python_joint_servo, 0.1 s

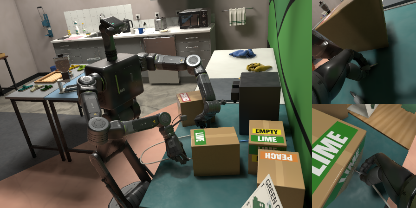R joints 69 35 -89 100 42 -77 135, 513 -110 59, 15 46 -88, 58 -76 -29, 9, tips 12 33 124, 23 56 125, 7 59 125, -10 41 61, -21 40 55. L joints 87 22 -125 69 -68 93 25, 429 235 19, 3 12 -99, 95 -32 -1, 12, tips 15 -33 124, 24 -60 124, 7 -60 124, -10 -43 56, -22 -42 51. Torso joints 371. Base. Camera 1151 -980 857, -61 68 -42, 78 62 -13
right.servo_j([1.212, 0.608, -1.557, 1.750, 0.738, -1.348, 2.362])
right.gripper.move(0.009)
right.move_thumb(0.012, 0.033, 0.124)
right.move_index(0.023, 0.056, 0.125)
right.move_middle(0.007, 0.059, 0.125)
right.move_ring(-0.010, 0.041, 0.061)
right.move_little(-0.021, 0.040, 0.055)
left.servo_j([1.526, 0.376, -2.174, 1.199, -1.187, 1.621, 0.439])
left.gripper.move(0.012)
left.move_thumb(0.015, -0.033, 0.124)
left.move_index(0.024, -0.060, 0.124)
left.move_middle(0.007, -0.060, 0.124)
left.move_ring(-0.010, -0.043, 0.056)
left.move_little(-0.022, -0.042, 0.051)
torso.move(0.371)
base.move(0.000, 0.000, 0.000)

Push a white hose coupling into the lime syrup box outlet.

right.servo_j([1.210, 0.607, -1.559, 1.748, 0.737, -1.347, 2.363])
right.gripper.move(0.000)
right.move_thumb(0.012, 0.037, 0.123)
right.move_index(0.022, 0.054, 0.124)
right.move_middle(0.006, 0.057, 0.124)
right.move_ring(-0.010, 0.041, 0.062)
left.gripper.move(0.000)
left.move_thumb(0.019, -0.055, 0.116)
left.move_index(0.021, -0.049, 0.120)
left.move_middle(0.006, -0.050, 0.120)
left.move_ring(-0.011, -0.043, 0.055)
left.move_little(-0.021, -0.041, 0.051)
